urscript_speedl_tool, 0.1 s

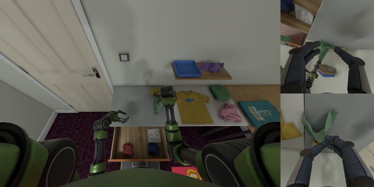R 197 697 419, -17 96 20, -92 -8 -39, 0, tips 0 -2 144, 12 3 146, -12 5 146. L -123 756 296, 69 67 27, -46 13 88, 34, tips 0 26 146, 12 -25 147, -12 -25 147. Base. Head 0 55. Camera 1693, 0 82 57, 100 0 0

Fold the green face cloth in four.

speedl(in_tool([-0.049, 0.065, -0.077, -0.06, -0.16, -0.57]), a=5) # right
rq_move(255) # right
set_thumb([0.000, 0.000, 0.000]) # right
set_index([0.000, 0.000, 0.000]) # right
set_middle([0.000, 0.000, 0.000]) # right
speedl(in_tool([0.000, 0.000, 0.000, 0.00, 0.00, 0.00]), a=5) # left
rq_move(186) # left
set_thumb([0.000, 0.000, 0.000]) # left
set_index([0.000, 0.000, 0.000]) # left
set_middle([0.000, 0.000, 0.000]) # left
set_base([0.000, 0.000, 0.00])
set_head([0.00, 0.00])
